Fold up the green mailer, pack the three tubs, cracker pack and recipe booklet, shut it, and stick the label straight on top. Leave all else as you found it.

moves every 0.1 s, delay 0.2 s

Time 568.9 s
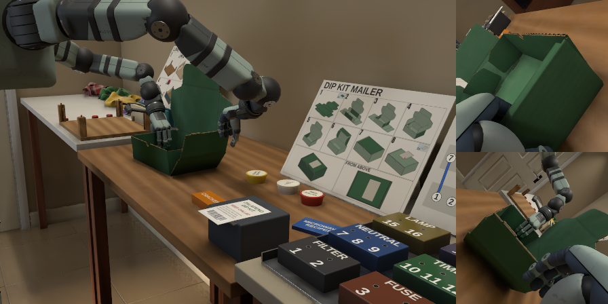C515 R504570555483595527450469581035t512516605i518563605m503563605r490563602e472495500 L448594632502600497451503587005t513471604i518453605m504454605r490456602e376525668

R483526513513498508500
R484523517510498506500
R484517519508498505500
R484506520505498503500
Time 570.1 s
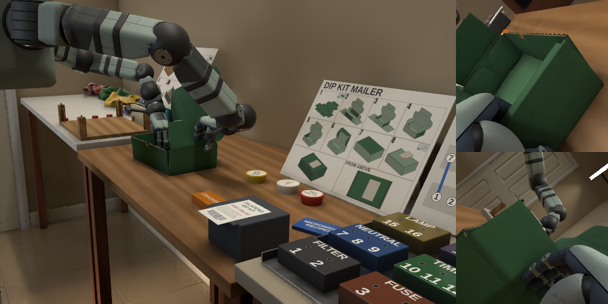C515 R485578578470585544452447570035t512516605i518563605m503563605r490563602e472507506 L448594632502600497451503587005t512471604i518453605m503453605r489456602e376525668

R488510514491500494500 Lt498487496m501503498r501502499
R489511512484500489500i500504501
R491512510480500486500
R494515506479500485500m500502501
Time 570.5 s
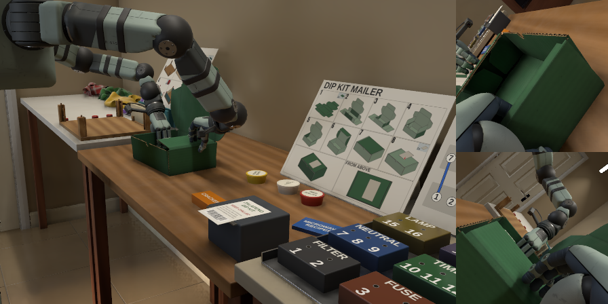C515 R481581584475589537449455574034t512516605i518561605m503562605r490563602e473503511 L448594632501600497451503587005t512472604i518454605m503454605r489456601e376525668

R497519502479500485500i499500500
R499517499484500489500i500499500
R500510498491500494500
Rm500498501
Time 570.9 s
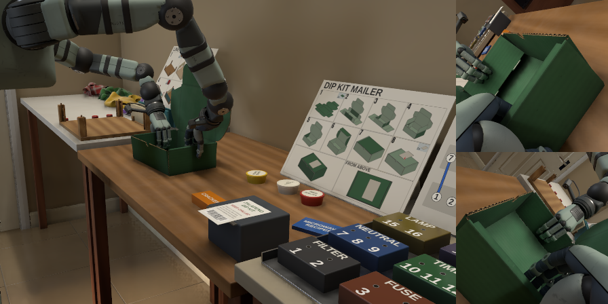C515 R479587585494599509443489582037t512516605i517565606m503565605r490564602e473489525 L448594632502600497451504587005t512472604i518454605m504454604r490456601e376525668

hold
Ri500498500m500498500
Rt500502500r500499500
R500501500t500505500i500499500r500495500 Lt499486495r500501500
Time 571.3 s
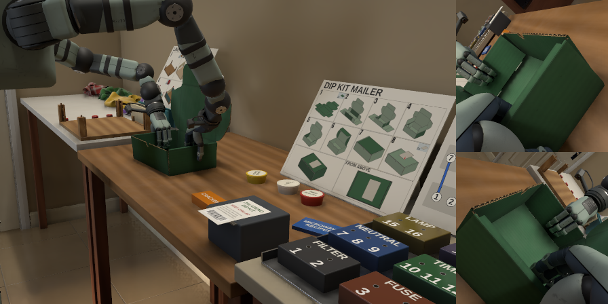C515 R480589585497600504443495582036t512516605i518564606m503564606r490564602e472487529 L448594632502600497451504587005t512472604i518454605m504454604r490456601e376525668

R501502500t500505500
R502502500499500499500t500505500r500499500
R502502501t500505500r500501500
R502502501499501499500t500505500
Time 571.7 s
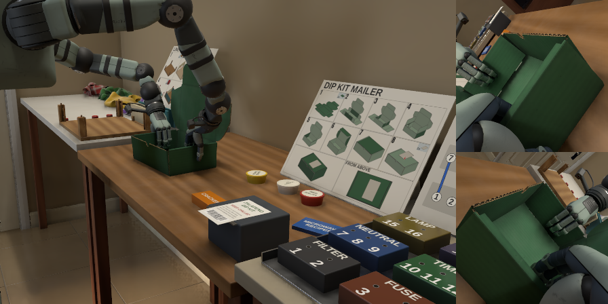C515 R480590585497600504443495582031t512520605i518564606m503564606r490561602e472487529 L448594632502600497451504587005t512471604i518453605m504454604r490456602e376525667

R502502500499501499500t500504500
R502502500498500499500t500504500
R502503501498500499500t500505500
R501503501
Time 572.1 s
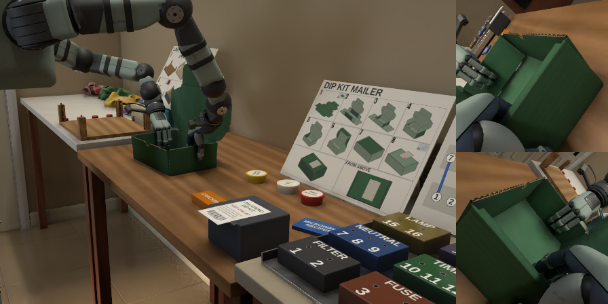C515 R481591585499600502443497582027t513525605i518564606m503564606r490563602e472488530 L448594632502600497451504587005t512471604i518453605m504454604r489455602e376525667

R501503500499500499500t501509497i500493499m500496499r500498500
R501502499t502520492i499486497m500492498r500496499
R501502499t503529485i499481495m500489497r500495499
R500502499i499483495r500495499
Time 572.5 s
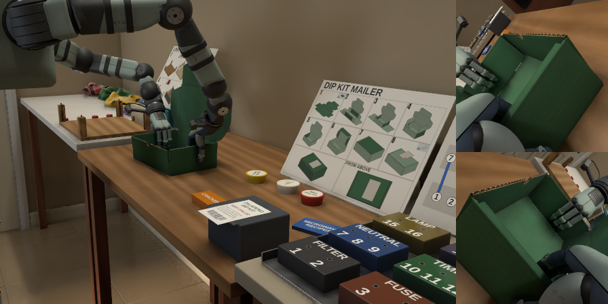C515 R482592585500600500443500582021t513528604i518562605m503562605r490562602e472488532 L448594632502600497451503587005t512471604i518453605m504454604r489456602e376525667

R500502499t503526487i500483495m500490497
R500503499r500496499
R500504499
R500504498m500494499r500497500
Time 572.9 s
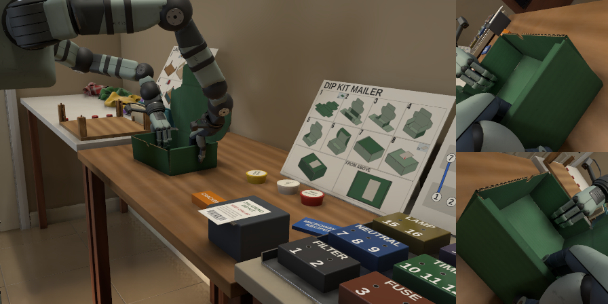C515 R483592585500600500443500582012t513533603i518557604m503558604r490559602e472489532 L448594632502600497451503587005t512471604i518453605m504454604r490456602e376525668

R500504498 Lt500487495r500502499
Rt502520490i499488496m500495499r500498500
Ri499487496r500497500 Lm500501500
R498503500m501494498
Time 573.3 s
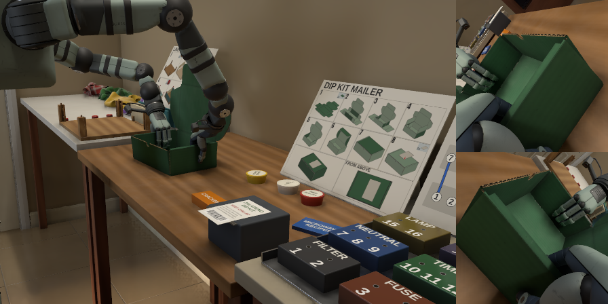C515 R483593584500600500443500582004t514538601i518554604m503555604r490556601e472490532 L448594632502600497451503587005t512472604i518454605m504454604r489456602e376525668

hold
Rr500496499 Lt500488496i499508497
Lt500495499i500503499r500501500
Lt500501500i500499500m500499500r500499500
hold
Li500499500m500498500
Lt500500499i500499500r500498500
Lt500501500i500497500m500497500r500497500
Lt500505500i500492500m500492500r500492500
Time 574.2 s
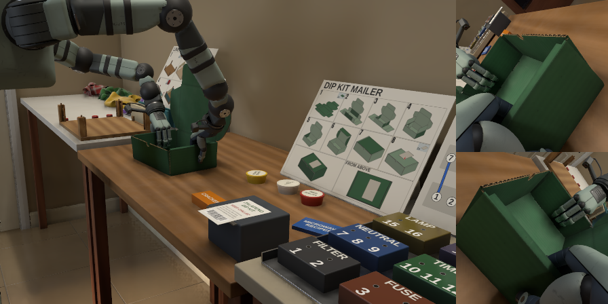C515 R483593584500600500443500582004t513537602i518553604m504554604r489555602e472490532 L448594632502600497451504587009t512474604i518452605m504453605r489455602e376525667

Rt501519491m500494498r501496499 Lt500510500i500489500m500489500r500488500
Lt500510500i500489500m500488501
Lt500506500r500490501
Lt500501500
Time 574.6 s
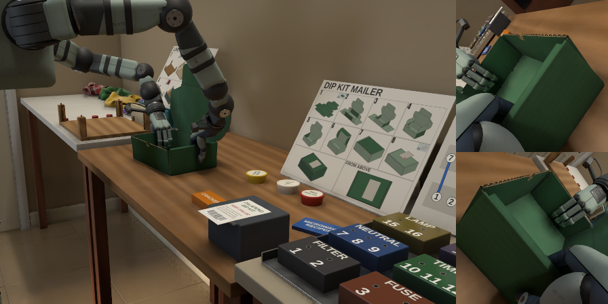C515 R483593584500600500443500582004t513537602i518553604m504554604r490555602e472490532 L448594632502600497451504587023t512480604i518444605m504444605r489446602e377525667

Lr500496500
Lr500498500
hold
Rt501519491m500493497r500495498
hold
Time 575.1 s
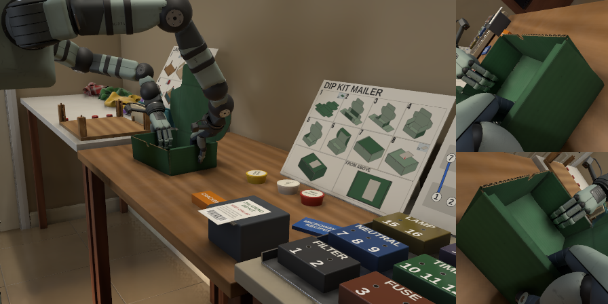C515 R483593584500600500443500582004t513537602i518553604m504554603r490555601e472490532 L448594632502600497451504587032t512483604i518439605m504438606r489438602e377525667

hold
L499479500t500499500m500501500r500501500
R499503499 L500458499t501495499i500503499m500502499
L501450495500499500500t500499500i500501500m500501500e499484507
L501457487499497499500t500497500i500501500m500501500
L504472472497495498500t500494499i500503500m500502500
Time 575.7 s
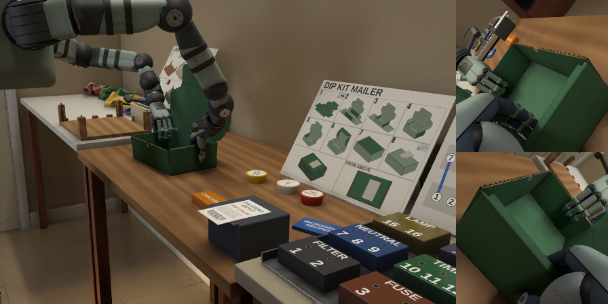C515 R483593584500600500443500582004t513537602i518553604m504554603r490554601e472490532 L448583631502600497451504587028t513481604i518440605m504440605r489439602e376521670

L507484459496492497500t500501500i500500501m499500500
L509492451495491497500i500499500
L511494451495491497500t500504501m500499500e510516488
L514497452496495497500e519516482
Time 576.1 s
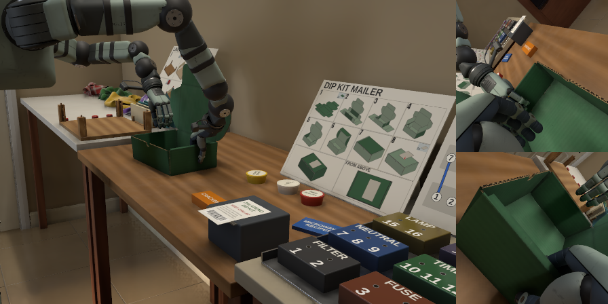C515 R483593584500600500443500582004t513537602i518553604m504554603r490554601e472490532 L450572618506600493443509582025t513479604i518441605m503440605r489439602e376520670

Rt501518491i499489496m500493497 L517500453497499498500e526512478
L519503454498501499500e530508475
L520504453499502499500e530507472
L520505454499502498500e529506470
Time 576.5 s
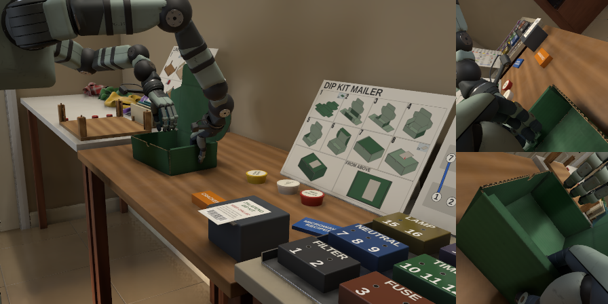C515 R483593584500600500443500582004t513537602i518553604m504554603r490554601e472490532 L457571598509599488439515578029t513482605i518440605m503440605r489439602e383526663

L519504457e527504470
L512502473
hold
hold
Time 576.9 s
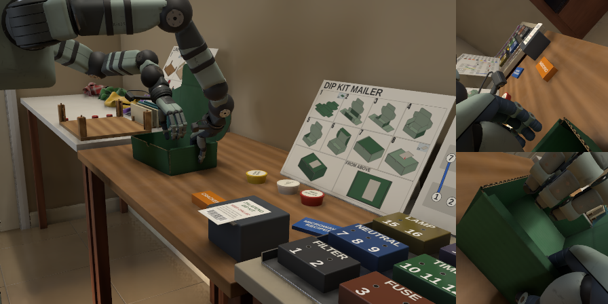C515 R483593584500600500443500582004t513537602i518553604m504554603r490554601e472490532 L465573579510599487441517579029t513482605i518440605m503440605r489439602e395528651

Rt501517492m500493496r501494498
hold
hold
hold
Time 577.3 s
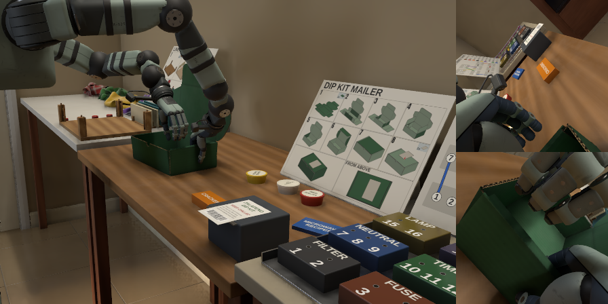C515 R483593584500600500443500582004t513537602i518553604m503554603r490554601e472490532 L465573578510599487441517579029t513482605i518440605m503440605r489439602e396528649

L500500501
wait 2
L499500500
hold
Lt500496500i500503500m500504500r500504500
Lt500495500i500504500m500505500r500505500
Lt500496500i500504500m500504500
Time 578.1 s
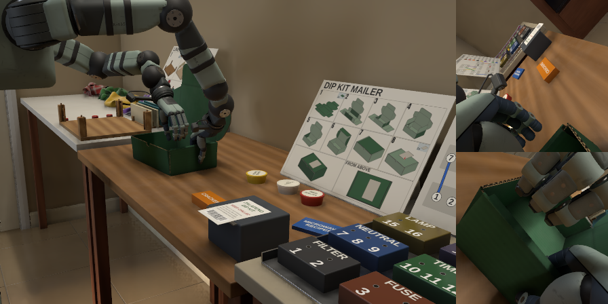C515 R483593584500600500443500582004t513537602i518553604m503554603r490554601e472490532 L466573578510599487441517579029t513482605i518440605m503440605r489439602e396528649

Lt500496499i500501500m500501500
Lt501490497i500504499m500502499
Lt500500499i500499500m500501500
Lt500496499i500503499m500502499
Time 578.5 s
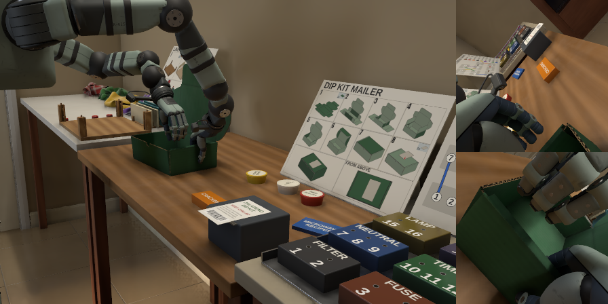C515 R483593584500600500443500582004t513537602i518553604m503554603r490554601e472490532 L466573578510599487441517579020t513477604i518443605m504444605r489444602e396528649

Lt500494499i500504499m500503499
Lt501492498i500505499
Rt501516492i500490497m501492496r500494497 Lt500505502i500498501m500498501
hold
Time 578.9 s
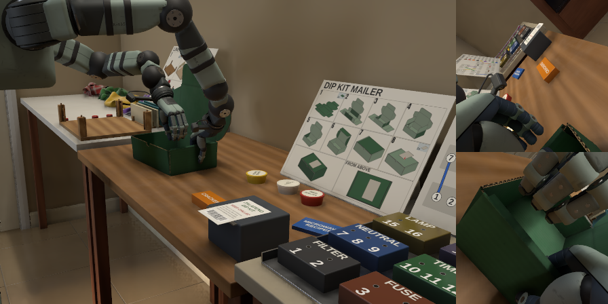C515 R483593584500600500443500582004t513537602i518553604m503554603r490554601e472490532 L466573578510599487441517579013t513472603i518446604m504446604r489444602e396528649

Rt500512494i500492498m500493497 L499504500t499509502
Rt500510496i499495499m500495498r500496498 L498512499500499500500
Rt500508497i499496499r500497499 L497516499
Rt500507497i499497499m500496498r500498499 L498513500
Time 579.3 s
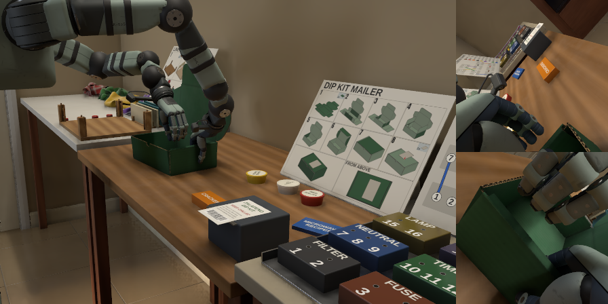C515 R483593585500600500443500582004t513536602i518553604m504554603r490554601e472490532 L466574578510599487441517579018t513475604i518444605m504444605r489444602e396529649

Rt500507498i500498500m500497499r500499500 L499510500
Ri500497500m500496499 L499510500
Rt500507498i500497500m500497499 L499512501
Rm500496499 L498512502501500501500
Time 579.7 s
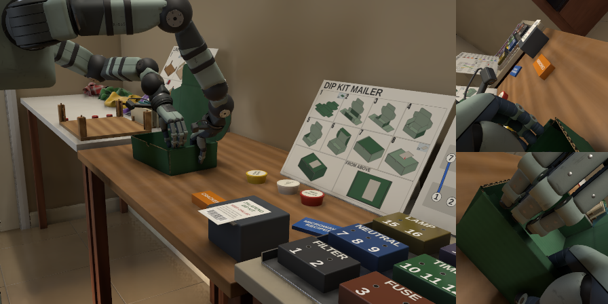C515 R483593584500600500443500582005t513536602i518553604m503554603r489554601e472490532 L465579578511598486440518578019t513477604i518445605m504445605r489444602e395531649

Li500499501
Rt501507498
Lm499497501
Rt500504499i500498500m500498500r500499500
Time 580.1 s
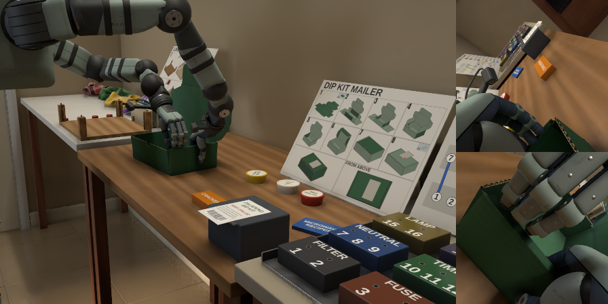C515 R483593584500600500443500582006t512536603i518554605m503554603r489555601e472490532 L465579578512598485441520578019t513477604i518445604m504446604r489444602e394531649

Rt500500499i500501500m500501500r500501500 L498512502i500499502
Rt500499500 L497513502m500497502
Ri500501500m500501500r500501500 L497514503i500499502m500497502
Rt500499500i500501500m500501500r500501500 L497515503
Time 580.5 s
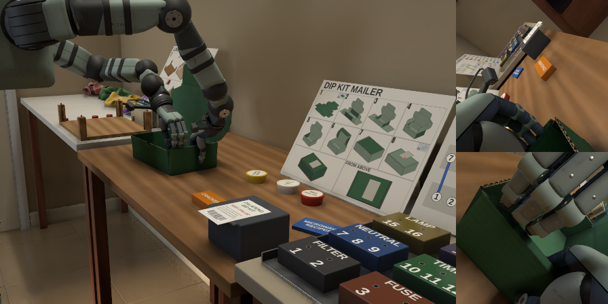C515 R483593584500600500443500582007t512535603i518554605m503554603r489555601e472491532 L465579578512598484441520578019t513477604i518445605m503445605r489444602e394531649

Rt500499500i500502500m500502500r500502500 L496516503
Rt500496500i500504500m500504500r500504500 Li499500500
Ri500503500m500503500r500502500 Li499501499
Ri500501500m500501500 Li499502499m500500499
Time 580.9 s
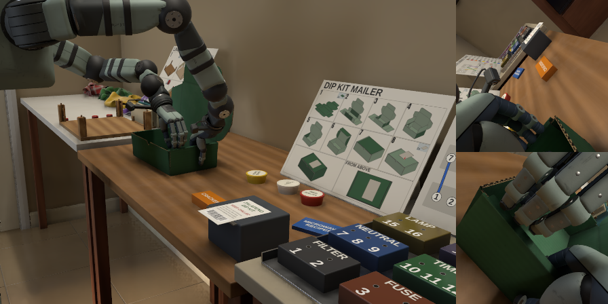C515 R483594584500600500443500582010t512533603i518555605m503556603r489556601e472491532 L465579578513598484441521578021t513477604i518443607m503443606r489444602e394532649

Rt500493501m500500501 L497516502i499504499
Rt501493501m500500501r500499501
Rt501493501m500500502 Li499504500m501500500
hold
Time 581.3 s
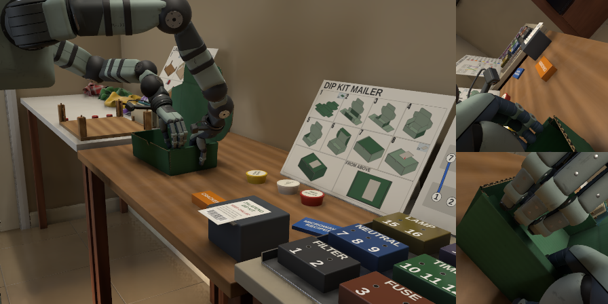C515 R483594584500600500443500582017t512529604i518558605m503558603r489559601e472491532 L465579578513598483441521578021t513477604i518442605m503443605r489444602e394532650

Rt500497500m500499501
Li500503500
R501501501 Li500502501
hold
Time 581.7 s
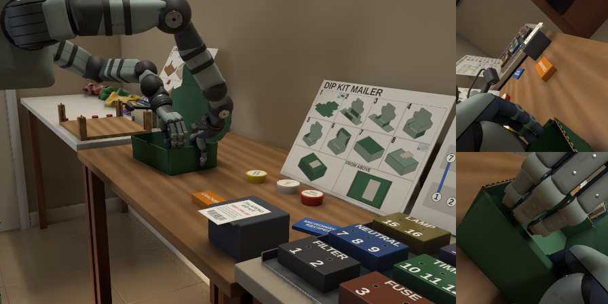C515 R483594584500600500443500582023t513522604i518558605m503558605r489558602e472491532 L465579578513598483441521578019t513477604i517444605m504445605r489444602e394532650

R501500500 L497516503m499498501
hold
hold
L496507504e500502499
L495498506e500498501
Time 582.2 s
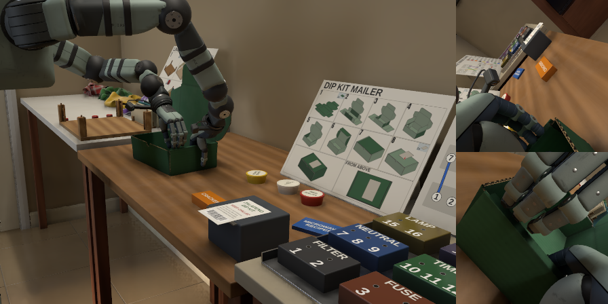C515 R483594584500600500443500582024t513521604i518558605m503558605r489558602e472491532 L465579578513598483441521578019t513477604i518445605m504445605r489444602e394532649

L495489505i500502500e502493503
L496481504m500501500e502490505
L496484502i500500499
L497493500i500499499
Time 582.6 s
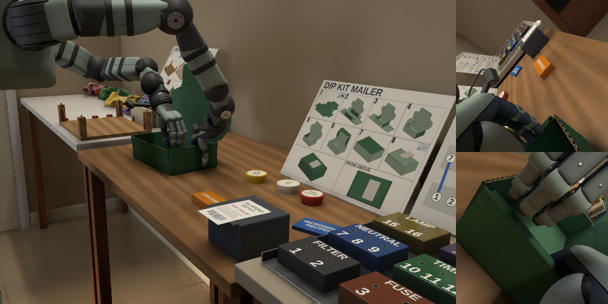C515 R484594585500600500443500582024t513521604i518558605m503558605r489558602e472491532 L464577580510598486440518578020t513477604i517445606m503443606r489444602e394531651

hold
hold
Rt500498500i500502500m500502500r500502500 L488492517501496501500
Rt500494500i500505500m500505500r500506500 L476484533501491501500
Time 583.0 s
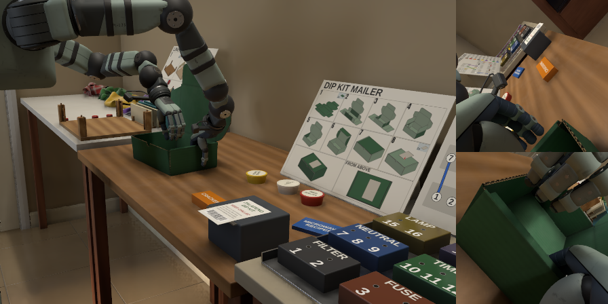C515 R483594584500600500443500582024t513521604i518558605m503558605r489558602e472491532 L464573580511599486440517578019t513477604i517445605m503444606r489444602e394529651

Ri500506500m500506500 L470480542501489501500e467494532
Rm500504500 L469482542501489501500e466494528
L470485540501490501500e465492526
R499497500 L468487539501491501500e461490526
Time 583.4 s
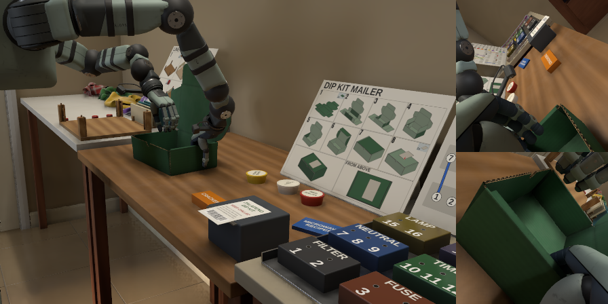C515 R483594584500600500443500582032t512517604i518562605m503562605r489562602e472491532 L456568592511599489432516572020t513477604i517445605m503444606r489444602e385527661

R499480500 L467489537501492501500e459490523
R499461499 L465491537500493501500e455489520
R499451497 L463493537500493500500e449488518
R498452493500502500500e494465482 L462494537500493500500e447486514
